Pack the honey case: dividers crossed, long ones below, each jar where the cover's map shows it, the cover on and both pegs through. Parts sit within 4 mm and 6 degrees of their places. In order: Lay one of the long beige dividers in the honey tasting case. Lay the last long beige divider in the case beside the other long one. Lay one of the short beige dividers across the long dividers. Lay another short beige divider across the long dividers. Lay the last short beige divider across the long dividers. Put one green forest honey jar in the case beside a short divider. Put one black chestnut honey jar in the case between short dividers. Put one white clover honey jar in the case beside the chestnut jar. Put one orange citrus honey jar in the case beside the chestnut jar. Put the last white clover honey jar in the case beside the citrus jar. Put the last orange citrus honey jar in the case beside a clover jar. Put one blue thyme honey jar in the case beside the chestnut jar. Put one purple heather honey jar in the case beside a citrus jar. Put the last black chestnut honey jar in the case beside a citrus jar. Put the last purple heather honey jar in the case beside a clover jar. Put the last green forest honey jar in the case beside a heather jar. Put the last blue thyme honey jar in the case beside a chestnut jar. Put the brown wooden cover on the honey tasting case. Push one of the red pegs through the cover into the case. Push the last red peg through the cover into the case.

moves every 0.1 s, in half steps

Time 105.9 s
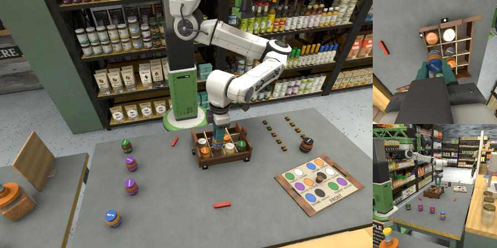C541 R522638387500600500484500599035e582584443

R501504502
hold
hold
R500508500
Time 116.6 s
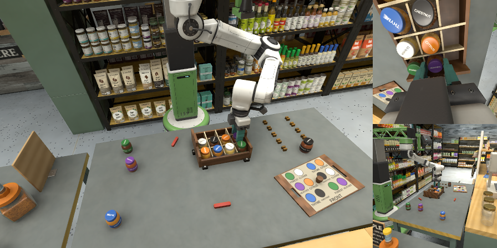C541 R545657404500600500484500599042e585591476

hold
hold
R500484500
R502464499500500500512
R513438499e514460498
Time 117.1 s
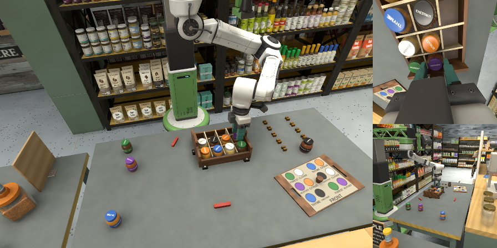C541 R545655404500600500484500599042e586590476

R529420497
R557424492
R583444487
R602470486
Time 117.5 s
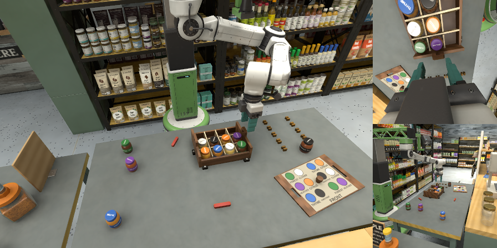C541 R556639402500600500484500599054e589580478

R611490485
R612506484
R612516484e502492504
R612522484e501494493
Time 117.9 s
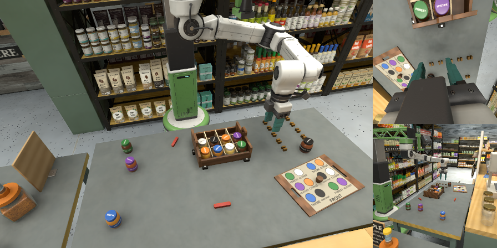C541 R580639399499600500484500599054e589577481

R612524484e501500487
R612526484e501504476
R609526486e501502471
R600528485
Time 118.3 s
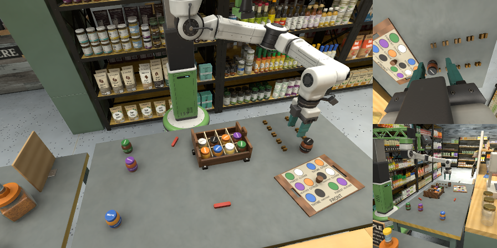C541 R603645396499600500484500599054e590577476

R585528487
R556526490
R528524495
R510516498
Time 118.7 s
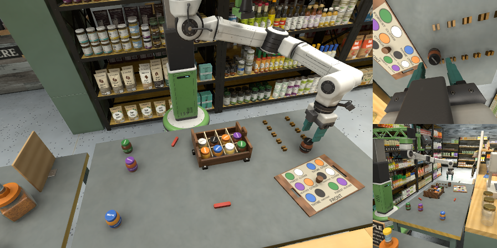C541 R616649394499600500484500599054e589579470

hold
hold
hold
hold
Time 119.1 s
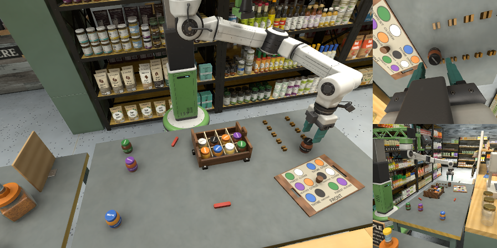C541 R617651393500600500484500599054e589580470

R500508500
R502520499
R501532497
R499534498500500500460
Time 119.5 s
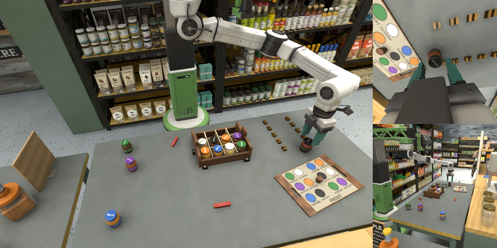C541 R617656393500600500484500599054e588582469

R500528500500500500460
R500518500500500500460
R500508500
R500502500
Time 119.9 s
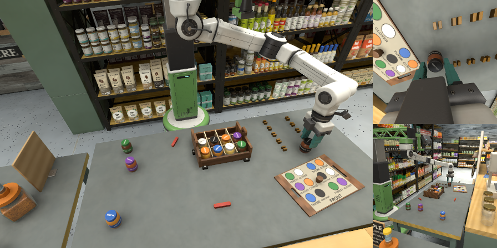C541 R617659393500600500484500599041e588584468

R500500500500500500460
R500500500500500500464
hold
hold
R500484500
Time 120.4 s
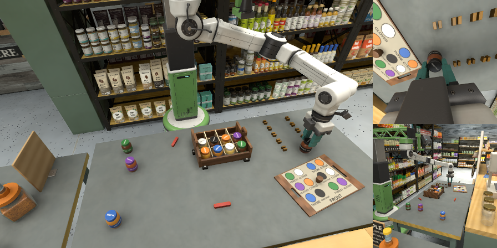C541 R617659393500600500484500599035e588584468

R496468502
R484440504e509468518
R466422507e511458528
R441420514e510460539
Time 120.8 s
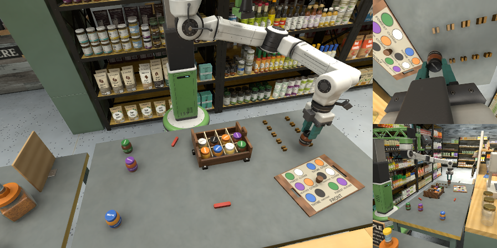C541 R614648394500600500484500599035e589579472

R418436521e506472545
R402452525e501482545
R396460525e499490535
R393468524e499492529
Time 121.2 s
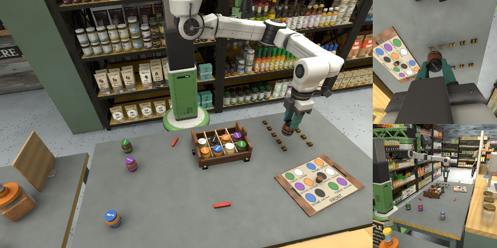C541 R592637399500600500484500599035e590574481

R394474526e498496522
R392476527e499496518
R391476525e499498509
R391476525e500498500
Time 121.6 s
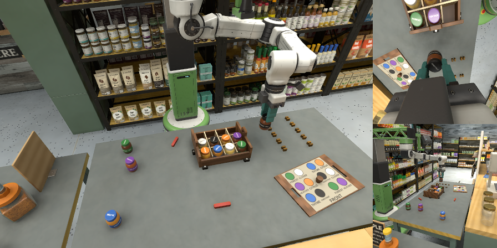C541 R570632405500600500484500599035e590573485

R392476527e501498491
R391480525
R391488525
R390500526
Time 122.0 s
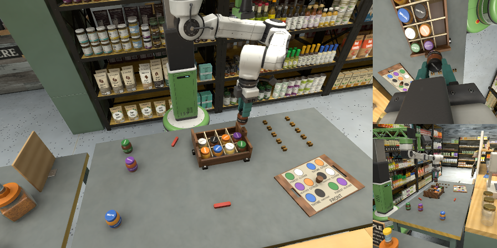C541 R550629410500600500484500599035e590574482

R395512524
R415532520
R439546514
R466544507
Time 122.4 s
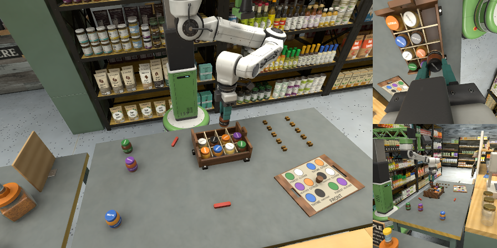C541 R531636415500600500484500599035e589581474

R486532503
R498516501
hold
R500498500
hold
R500500500
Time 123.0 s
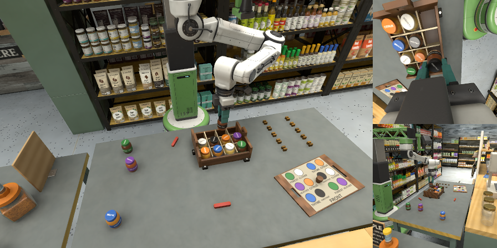C541 R530640415500600500484500599035e588584474

R500508500
R500520500
R500530500
R500536500
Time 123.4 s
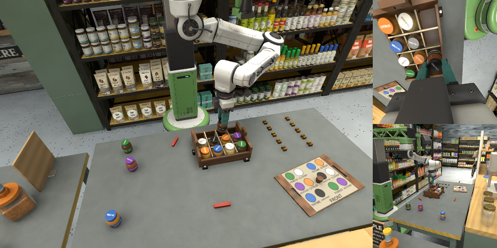C541 R530644415500600500484500599035e587586475

R500538500
R500538500
R500536500
R501534502
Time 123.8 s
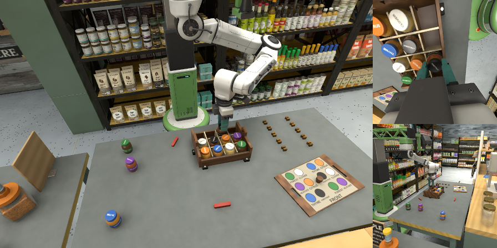C541 R530652415500600500484500599035e586590476

R501526502
R500518500500500500510
R500510500500500500507
hold
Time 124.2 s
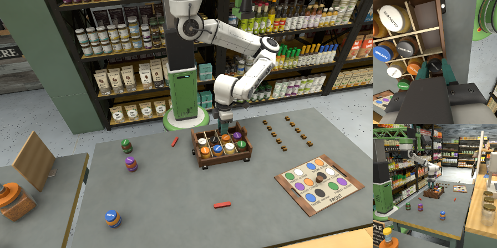C541 R531657415500600500484500599035e585592477

hold
hold
hold
hold
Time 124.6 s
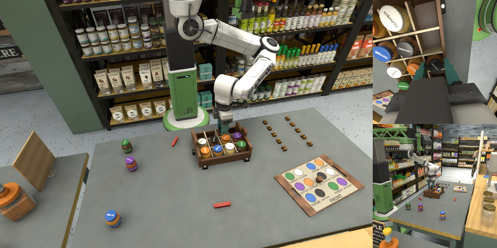C541 R530657415500600500484500599045e585592477

hold
hold
hold
hold
R500486500
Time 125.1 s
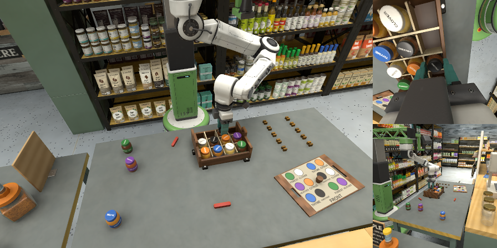C541 R530657415500600500484500599042e585592477

R497468499500500500512
R482452494
R464444487
R436452476
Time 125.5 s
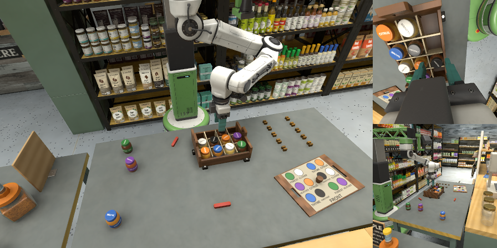C541 R525647413500600500484500599053e586590472

R414468468
R399484464e469520366
R398494462e462496355
R397498460e452496362
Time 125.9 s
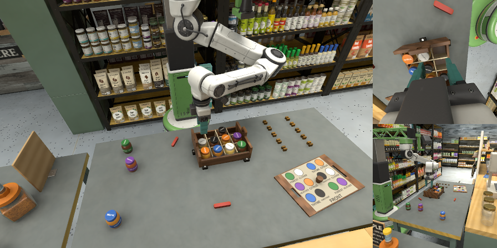C541 R505644405500600500484500599054e580592445

R395500461e435512373
R395502461e424518384
R398502462e423492385
R398500462e419484393
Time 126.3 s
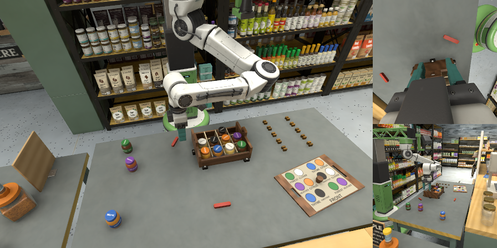C541 R483644397500600500484500599054e565593419

R397500460e410494407
R395502461
R396502463
R396500463
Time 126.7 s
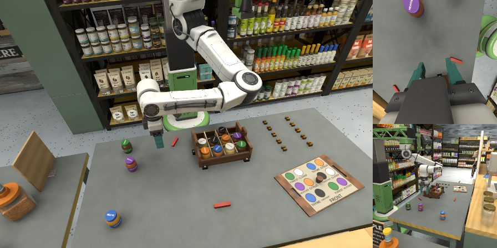C541 R460644390500600501484499599054e545593401

R398500462
R398502462
R400504461e403492460
R412514465e414492470
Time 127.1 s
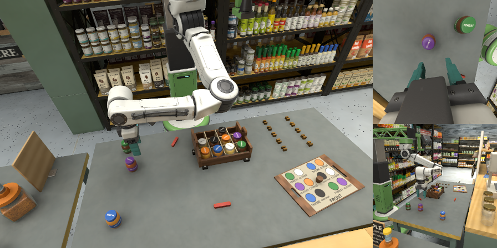C541 R439645382500600501484499599054e523593391

R430522471
R457526481
R481524491
R495516498
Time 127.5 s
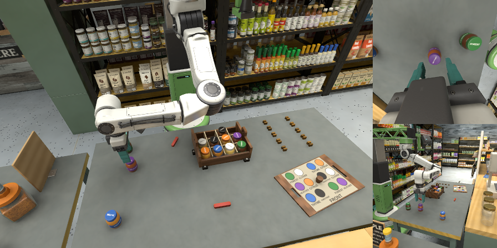C541 R431650379500600500484500599054e513594389

hold
hold
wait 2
R502508499
R502520499
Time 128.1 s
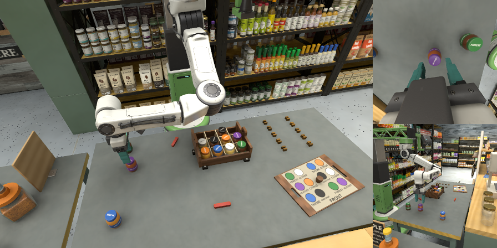C541 R431651379500600500484500599054e513594390

R502530499
R500534500500498500460
R501528502500498500460
R501520502500500500460
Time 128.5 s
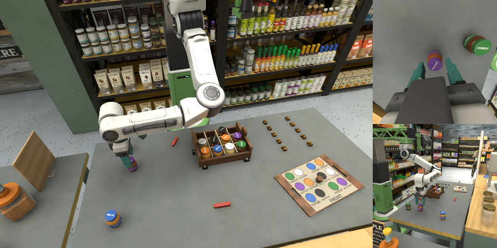C541 R431658379500600500483500599054e513598391

hold
hold
R500498500500500500460
R500500500500500500460
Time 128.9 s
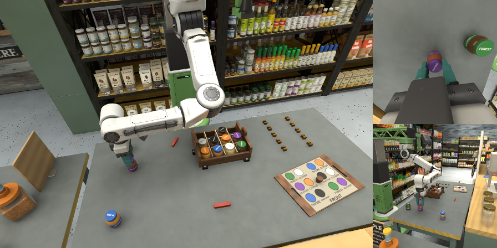C541 R431659379500600500483500599035e513598392

hold
hold
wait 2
R500484500
R503466501
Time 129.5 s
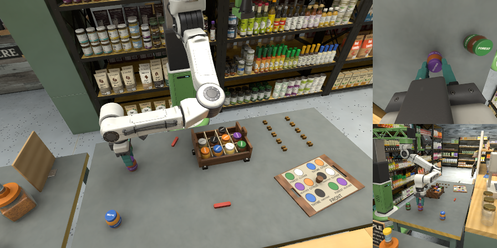C541 R431657379500600500483500599035e513598391

R521446509e522472491
R544434519
R571436531
R588446542
